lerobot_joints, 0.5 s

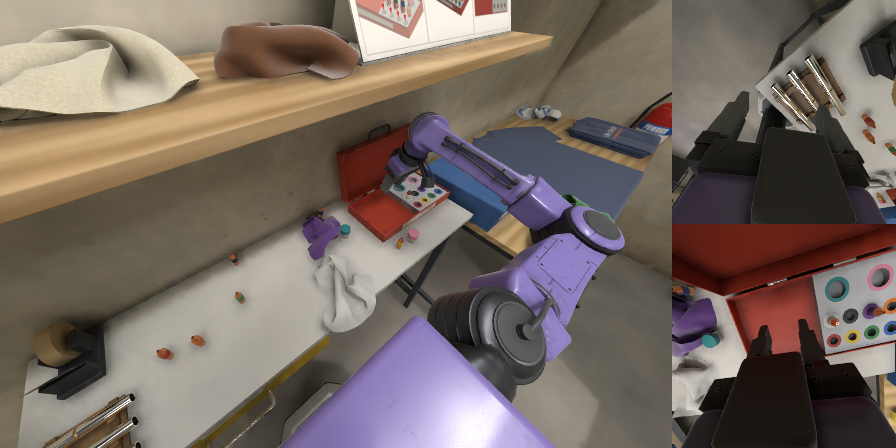R joints 112 101 81 109 -63 -101 44, 443 -525 119, 33 -3 -94, -9 -100 0, 40. L joints 136 105 63 136 39 144 -162, 319 380 121, -1 0 -100, 64 -77 0, 94. Torso joints 669. Base. Head -38 48. Camera 112 -48 553, 53 -41 -74, -62 -79 0
{"right_j1.pos": 112.0, "right_j2.pos": 101.0, "right_j3.pos": 80.7, "right_j4.pos": 109.0, "right_j5.pos": -63.2, "right_j6.pos": -101.3, "right_j7.pos": 44.4, "right_grip.pos": 43, "left_j1.pos": 136.5, "left_j2.pos": 104.9, "left_j3.pos": 63.0, "left_j4.pos": 135.6, "left_j5.pos": 39.2, "left_j6.pos": 143.7, "left_j7.pos": -162.3, "left_grip.pos": 100, "t1.pos": 668.7, "forward.pos": 0.0, "left.pos": 0.0, "turn_left.pos": 0.0, "pan.pos": -38.1, "tilt.pos": 48.0}

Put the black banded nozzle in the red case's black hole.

{"right_j1.pos": 111.6, "right_j2.pos": 90.7, "right_j3.pos": 79.8, "right_j4.pos": 119.7, "right_j5.pos": -62.6, "right_j6.pos": -100.7, "right_j7.pos": 60.9, "right_grip.pos": 43, "left_j1.pos": 136.5, "left_j2.pos": 104.9, "left_j3.pos": 63.0, "left_j4.pos": 135.6, "left_j5.pos": 39.3, "left_j6.pos": 143.7, "left_j7.pos": -162.2, "left_grip.pos": 100, "t1.pos": 668.7, "forward.pos": 0.0, "left.pos": 0.0, "turn_left.pos": 0.0, "pan.pos": -38.1, "tilt.pos": 48.0}
